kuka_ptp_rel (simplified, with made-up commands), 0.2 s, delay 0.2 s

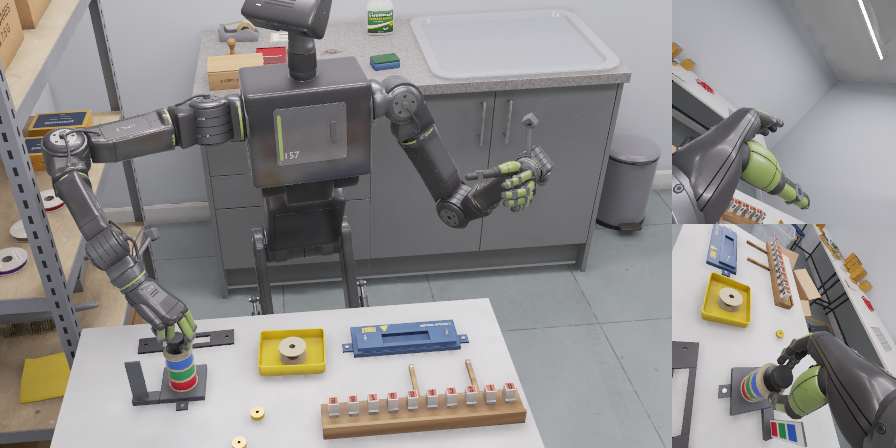R joints 101 75 -113 97 -64 48 138, 466 -346 983, -1 0 -100, 62 79 -1, 41, tips 15 19 124, 24 76 126, 5 74 125, -10 43 56, -22 41 51. L joints 11 24 36 118 100 -63 39, 431 292 1227, 24 -97 9, -92 -26 -29, 96, tips 15 12 123, 21 -106 124, 4 -106 125, -13 -107 122, -28 -104 102. Torso joints 471. Base. Camera 1606 -220 2023, -80 14 -58, 19 98 -3

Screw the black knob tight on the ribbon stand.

R: PTP_REL {A1 -2.81, A2 -7.67, A3 2.55, A4 -11.04, A5 3.98, A6 15.79, A7 -21.40}
R: GRIP(46.6)
R: SET_middle({middle_x 0.2, middle_y -1.0, middle_z -0.3})
R: SET_ring({ring_x 0.1, ring_y -0.7, ring_z 5.2})
R: SET_little({little_x 1.3, little_y -2.5, little_z 2.6})
L: PTP_REL {A1 -0.05, A2 0.00, A3 0.08, A4 0.09, A5 0.04, A6 -0.01, A7 0.03}
